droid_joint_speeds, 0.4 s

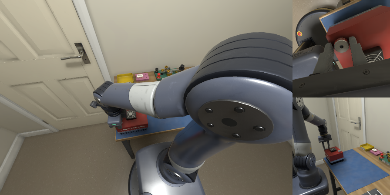R joints -48 10 110 0 60 143, 268 228 108, 0 0 -100, 100 -9 0, 31. Torso joints 408. Base. Camera 13 142 624, 60 -10 -80, -17 -99 0

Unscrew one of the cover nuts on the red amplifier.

[0.00, 0.01, -0.01, 0.00, 0.02, 0.88, 0.83, 0.000, 0.000, 0.000, 0.000]
